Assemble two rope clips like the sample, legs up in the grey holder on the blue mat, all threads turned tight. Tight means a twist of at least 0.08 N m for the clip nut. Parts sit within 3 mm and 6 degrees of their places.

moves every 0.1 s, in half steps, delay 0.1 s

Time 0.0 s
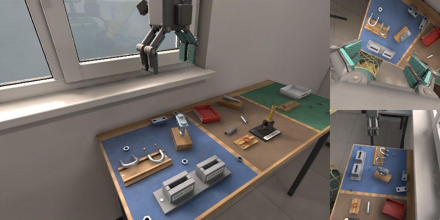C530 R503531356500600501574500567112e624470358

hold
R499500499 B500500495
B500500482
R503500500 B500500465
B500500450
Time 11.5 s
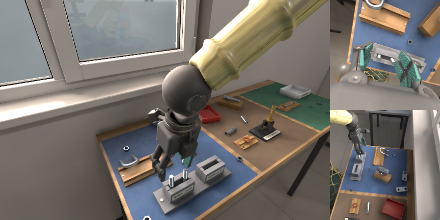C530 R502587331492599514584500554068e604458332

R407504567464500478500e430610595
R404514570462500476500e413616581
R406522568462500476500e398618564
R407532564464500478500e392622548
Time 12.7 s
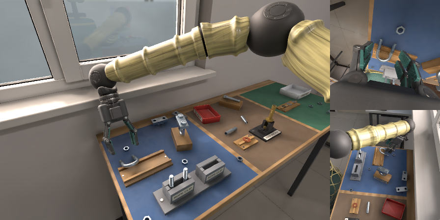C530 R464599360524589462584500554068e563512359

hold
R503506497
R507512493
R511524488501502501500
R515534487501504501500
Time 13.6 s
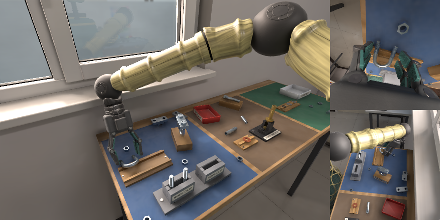C530 R468608356523590463586500552068e566513361

R500504497e501502501
R500502497500500500482
R500500500
hold
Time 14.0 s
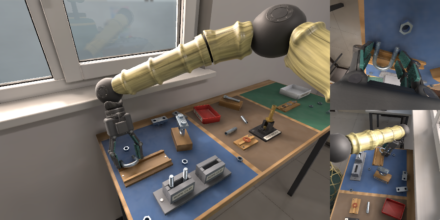C530 R468609355523590463586500552068e566514362

hold
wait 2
R500496500
R501490499501500501500
R503482494507500504500
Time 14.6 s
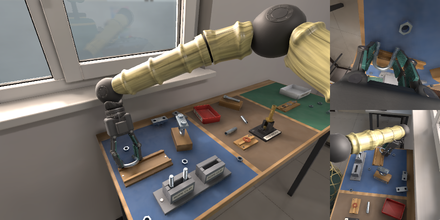C530 R468609355523590463586500552057e566514362

R505476491516500509500
R509474484528500517500
R515480478538500524500e542410471
R517492475539500525500
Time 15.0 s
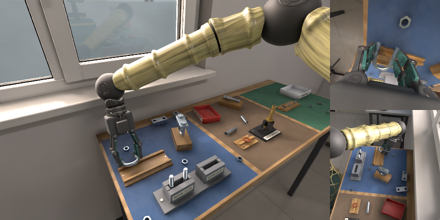C530 R469605354516595474585500552057e570504359

R515506478534500522500
R509514487522500515500
R504514493512500505500
R501510499504500501500
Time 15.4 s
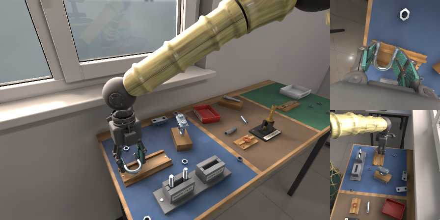C530 R472606349501600498585500552057e575488351

R500506500
hold
R500500500
hold
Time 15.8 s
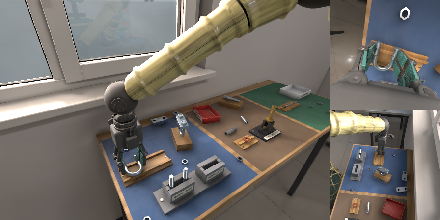C530 R472607349500600500585500552057e575487350

hold
R500502500500500500513
hold
hold
hold
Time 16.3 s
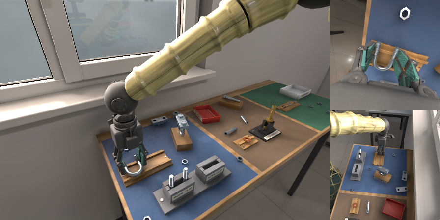C530 R472608349500600500585500552068e575487350

R499498499
hold
R499494501497500497500
R497488506491500495500
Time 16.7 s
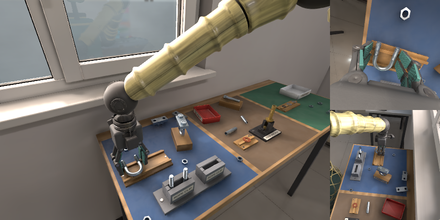C530 R472608349500600500585500552070e574487350

R492478512477500487500e500548533
R487472518459500474500e484584547
R484476523453500471500
R487486520459500476500
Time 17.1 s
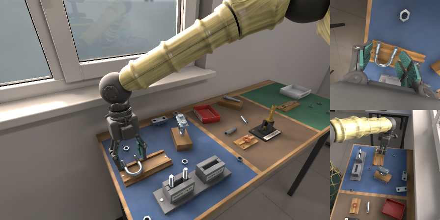C530 R470603351510598483585500552070e574497356

R493494510474500484500
R497498503
hold
hold
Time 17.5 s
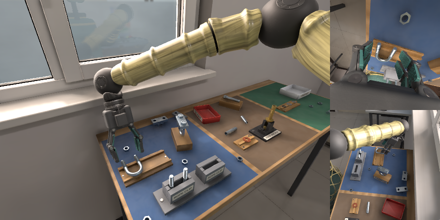C530 R469601354522591464585500552070e568508360

hold
R503508500
R506514497
R507520493
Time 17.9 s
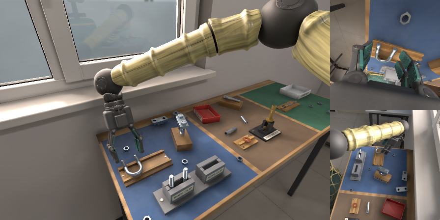C530 R469602354522591464585500552070e568508360

R508524491
R505520491
R503512494
hold
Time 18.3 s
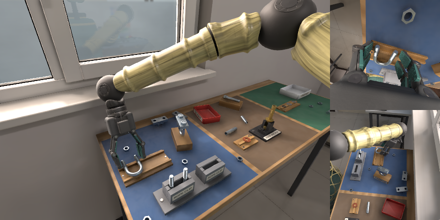C530 R470607352522591464585500552070e568509361

R501502499
R500500500499498499485
Re502508504
R500500500500500500500
